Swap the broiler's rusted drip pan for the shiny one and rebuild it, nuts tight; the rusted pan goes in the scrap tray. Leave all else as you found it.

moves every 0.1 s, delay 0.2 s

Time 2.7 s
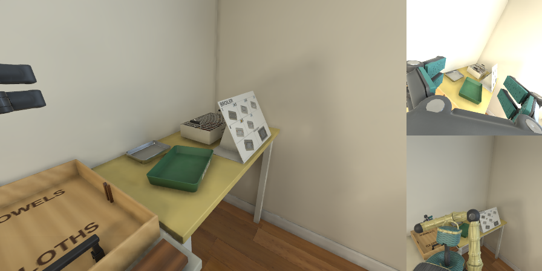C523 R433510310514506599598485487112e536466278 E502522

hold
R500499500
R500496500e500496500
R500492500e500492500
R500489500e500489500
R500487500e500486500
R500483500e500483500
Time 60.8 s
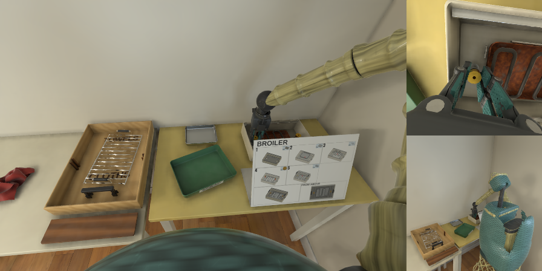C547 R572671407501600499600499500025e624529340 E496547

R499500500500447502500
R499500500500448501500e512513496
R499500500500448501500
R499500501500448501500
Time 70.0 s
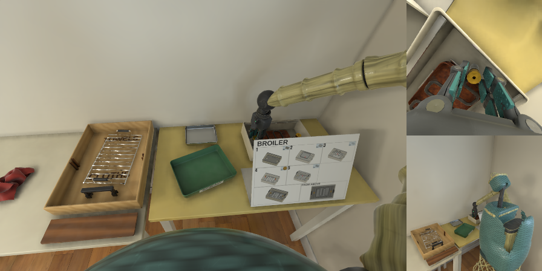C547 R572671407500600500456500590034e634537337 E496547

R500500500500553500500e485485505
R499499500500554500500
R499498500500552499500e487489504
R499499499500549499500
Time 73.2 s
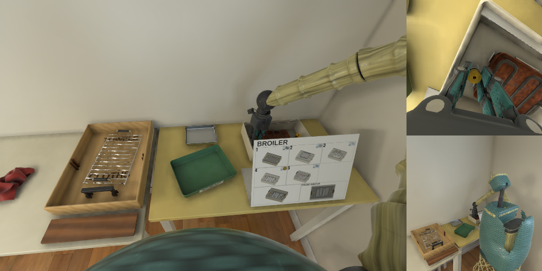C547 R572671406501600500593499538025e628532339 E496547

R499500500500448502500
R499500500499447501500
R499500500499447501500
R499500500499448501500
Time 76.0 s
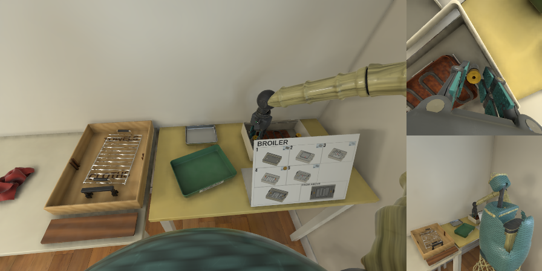C547 R572670407500600500437500578033e639544335 E496547

R499500500500551499500
R499499500500551500500
R500499499500551500500e489487504
R500500499500552499500
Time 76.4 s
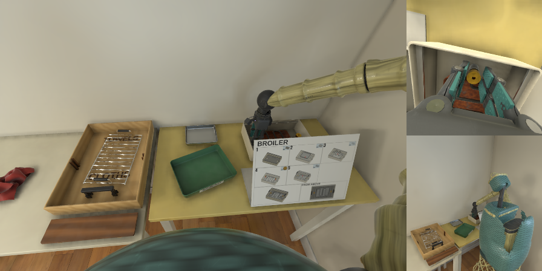C547 R572670407500600500510500600033e636540336 E496547

R499499500500553499500
R498499500500554499500
R500499500500554499500
R500499500500554500500
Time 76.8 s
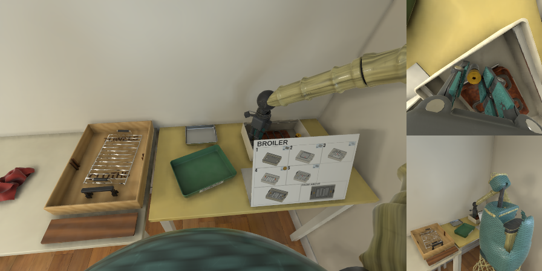C547 R572671407500600500577500564033e631535338 E496547

R500500499500554500500
R499500499500554499500e478482506
R499499500500554499500
R499499500500553499500
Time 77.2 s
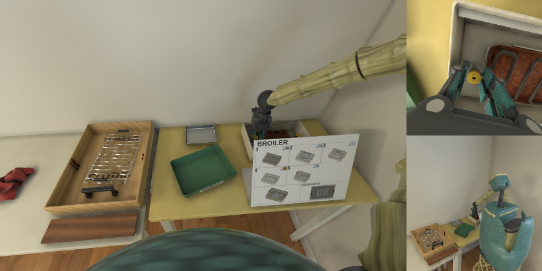C547 R572671407499600500599501488033e625529339 E496547

R500499500500553499500e472482507
R500499500500554499500
R499499500500554499500
R499499500500552500500
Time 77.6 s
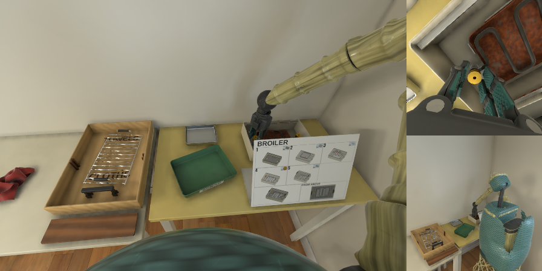C547 R572671407500600500561500421033e615521342 E496547

R499499500500548500500e470486505
R500500499500528500487
R499499500500493500500
R500499500500464500500
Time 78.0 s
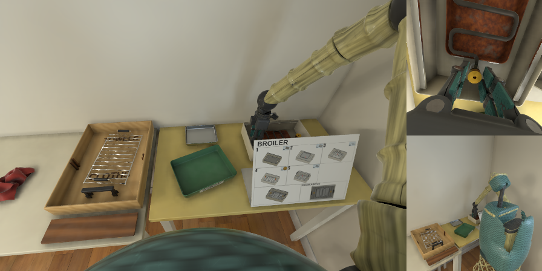C547 R572671407499600500496500400033e602515345 E496547

R501500500500451500500
R500500500500447500500
R499500500500446500500e529517494
R499499500500446501500
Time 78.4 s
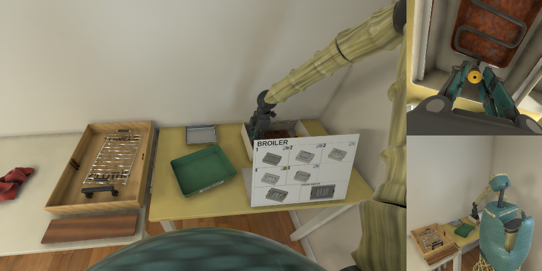C547 R571670407500600500524500403032e608518343 E496547

R499499500500447501500
R499499500500446501500e524517494
R499499500500446501500
R499499500500446501500
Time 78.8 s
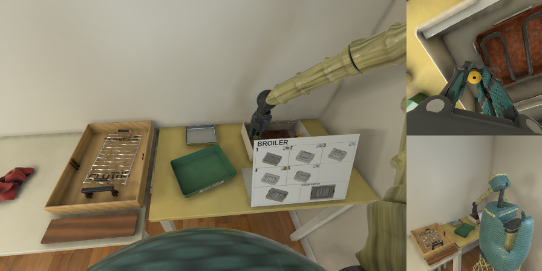C547 R572670406501600499587499450025e620525341 E496547

R499499500500446502500
R499499500499446502500
R499498500500446501500e514513495
R499498500500447501500
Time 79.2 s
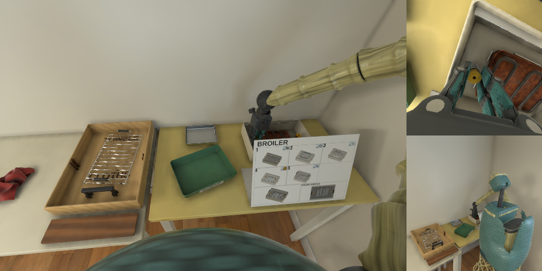C547 R572670406501600500596499529025e629532338 E496547

R499498500500448502500
R499498500500448502500
R499498500500449501500
R499498500499449501500
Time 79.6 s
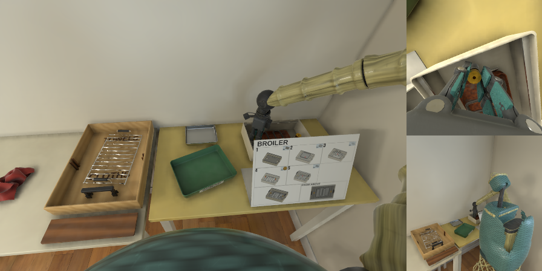C547 R572670407501600500546500589025e635538336 E496547

R499498500499448501500
R499498500500448501500
R500497500500449501500
R499497500500449501500
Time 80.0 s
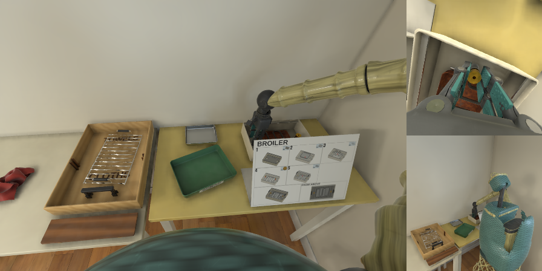C547 R572670407500600500471500596025e638543335 E496547

R499497500500448501500
R499497500500449501500
R499497500500449501500
R499497500500448501500
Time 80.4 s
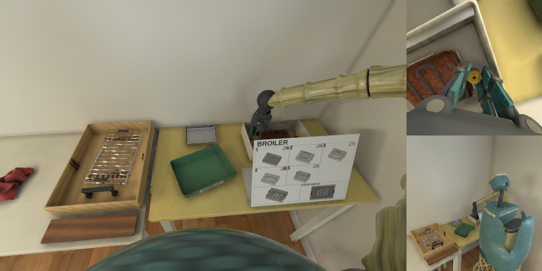C547 R572670407500600500413500549025e641547334 E496547

R499497500500451501500
R500498500500456501500
R500500500500471500500
hold
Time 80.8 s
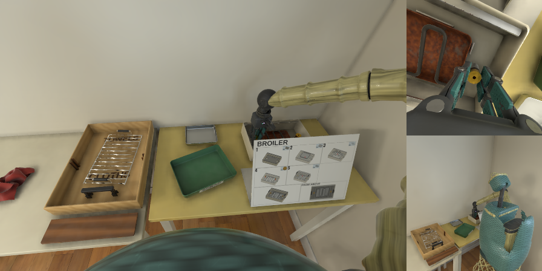C547 R572669407500600499403500476025e643549333 E496547

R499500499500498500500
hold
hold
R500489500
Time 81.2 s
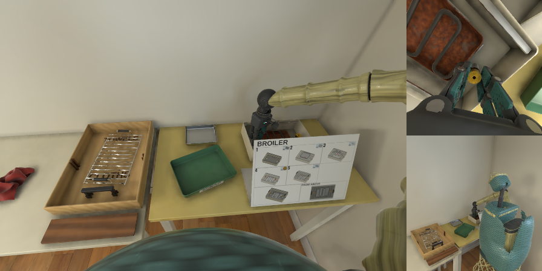C547 R572669407500600499412499452025e644550333 E496547

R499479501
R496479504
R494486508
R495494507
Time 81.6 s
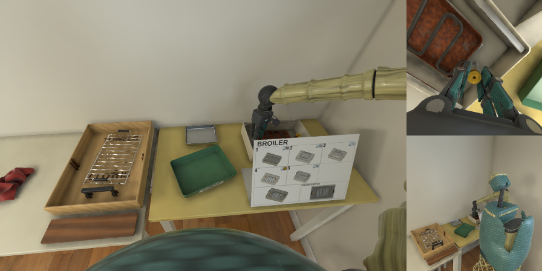C547 R571664407500600499412499452025e644548332 E496547

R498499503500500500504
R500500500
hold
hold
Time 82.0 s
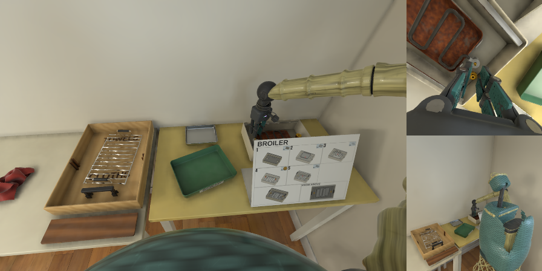C547 R570662409500600499412499452020e643547332 E496547

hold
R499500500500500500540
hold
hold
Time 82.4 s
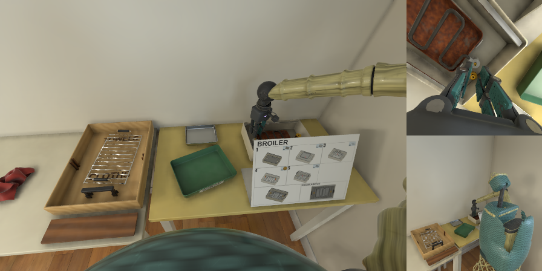C547 R570662409500600499412499452024e643547332 E496547

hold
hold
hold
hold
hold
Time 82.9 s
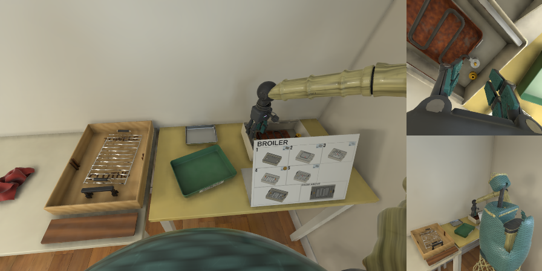C547 R570662409499600499412499452060e643547333 E496547

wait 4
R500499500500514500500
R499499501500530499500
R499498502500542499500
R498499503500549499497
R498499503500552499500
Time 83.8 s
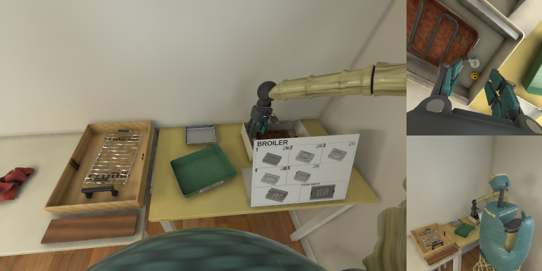C547 R570662410500600499404499472060e642546333 E496547

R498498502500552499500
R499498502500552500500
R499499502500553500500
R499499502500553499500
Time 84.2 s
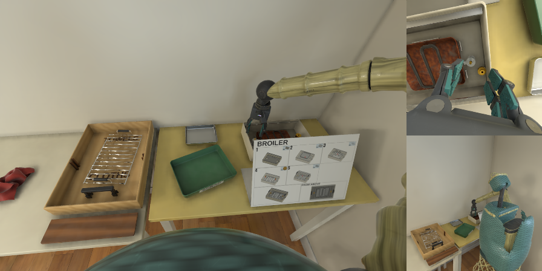C547 R570661411500600499411500545057e639543334 E496547

R499498503500552499500
R498498503500553499500
R498499502500553499497
R499499502500552500497e487486504
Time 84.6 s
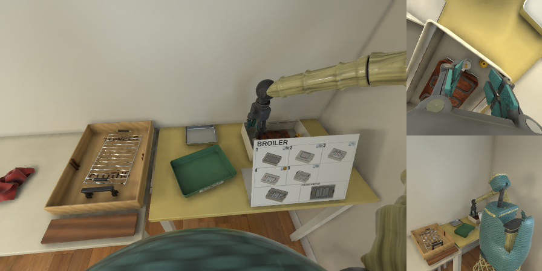C547 R570661412500600500469500595057e636539335 E496547

R499498503500552500500
R499498503500553499500
R499498503500553499500
R499499502500552499500
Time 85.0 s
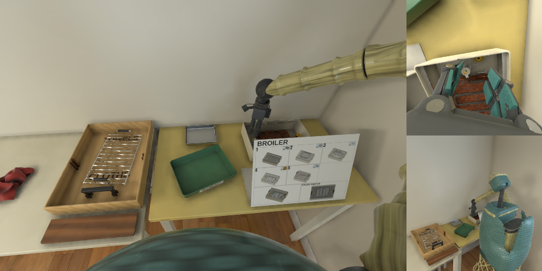C547 R569661413500600500546501589054e631533337 E496547

R499499502500552500500
R498498502500553500500
R498498502500553499497e477482506
R498498503500552499500
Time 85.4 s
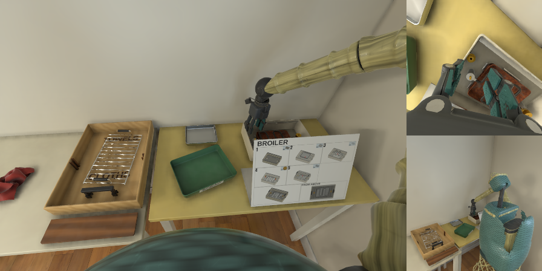C547 R569660414500600500592500540054e625527339 E496547

R498499503500552499500
R499499502500553499500e472482505
R500498502500552499500
R499498503500550500500
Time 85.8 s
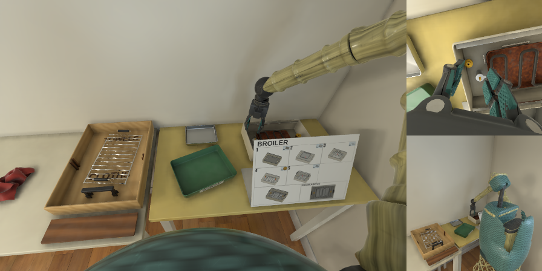C547 R569660416500600500588500453051e615520341 E496547

R498499503500546500500e471485505
R499499502500537499500
R499498501500526499500
R499499500500513500500
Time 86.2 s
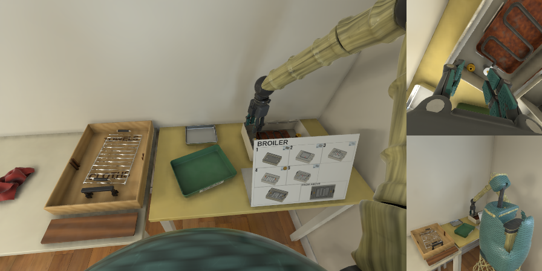C547 R568660417499600500533500406051e603513344 E496547

hold
hold
hold
hold
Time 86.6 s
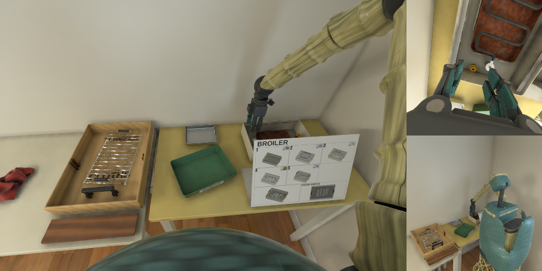C547 R568659417500600500509500400051e598511344 E496547

hold
hold
hold
hold
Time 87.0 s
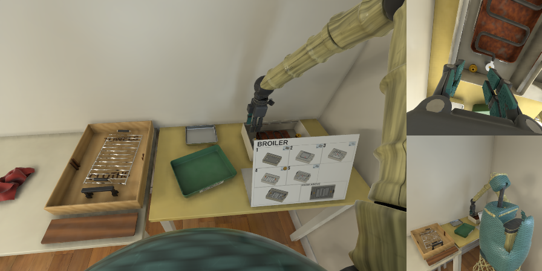C547 R568660417500600500510500400051e598511344 E496547

R500500499
hold
hold
hold
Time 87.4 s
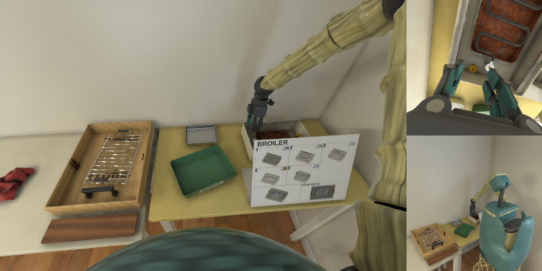C547 R568660417500600500510500400051e598511344 E496547

Re506503499
Re518508497
Re526513496
Re529516496
R500500500e530518496
